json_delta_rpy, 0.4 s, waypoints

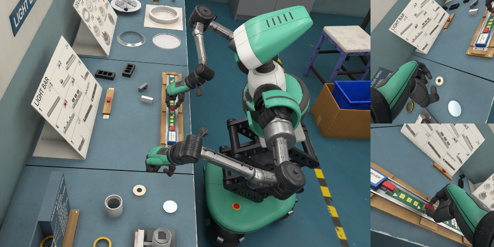R 475 15 826, 4 -2 -100, 100 -5 4, 2, tips 16 34 124, 17 58 126, 7 45 63, -10 43 56, -22 41 51. L 523 443 920, -1 0 -100, -83 56 1, 11, tips 17 -29 106, 18 -65 108, 7 -44 74, -10 -40 66, -21 -39 59. Base. Camera 569 1168 1852, -10 -71 -69, -99 2 12

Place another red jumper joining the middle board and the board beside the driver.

{"right": {"position": {"x": -0.5, "y": 0.2, "z": -7.8}, "rotation": {"roll": -0.2, "pitch": 0.1, "yaw": -0.2}, "grip": 0.00, "thumb": {"thumb_x": 3.0, "thumb_y": 14.0, "thumb_z": -5.0}, "index": {"index_x": 0.9, "index_y": -15.3, "index_z": -6.4}, "middle": {"middle_x": 0.0, "middle_y": -0.7, "middle_z": -0.2}, "ring": {"ring_x": -0.4, "ring_y": -0.4, "ring_z": -0.5}, "little": {"little_x": 0.4, "little_y": 0.0, "little_z": 0.0}}, "left": {"position": {"x": 0.1, "y": 0.0, "z": -0.1}, "rotation": {"roll": -0.4, "pitch": -0.1, "yaw": -0.4}, "thumb": {"thumb_x": -0.1, "thumb_y": 0.0, "thumb_z": 0.0}, "index": {"index_x": -0.4, "index_y": 0.3, "index_z": -0.1}, "middle": {"middle_x": 0.0, "middle_y": -0.1, "middle_z": 0.2}, "ring": {"ring_x": -0.1, "ring_y": 0.0, "ring_z": 0.1}, "little": {"little_x": 0.1, "little_y": 0.1, "little_z": 0.4}}, "base": {"forward": -0.2, "left": -0.9, "turn_left": 0.0}}
